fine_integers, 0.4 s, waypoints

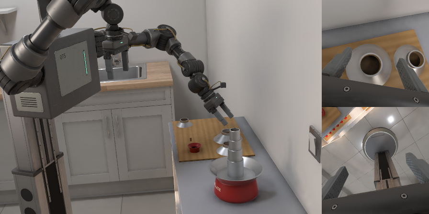R 317 5 431, 0 0 -100, 0 -100 0, 110. L 611 436 107, 64 -4 -77, -5 -100 1, 86. Base. Camera 1035 -1312 791, -37 87 -32, 93 37 -7
31684,477,43130,31414,-17,-7,11000,61070,43633,10668,29284,-765,10649,8557,0,0,0

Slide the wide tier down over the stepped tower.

31696,409,43126,31418,-18,-5,11000,61030,43798,5192,29368,-615,10665,8557,11,0,-5
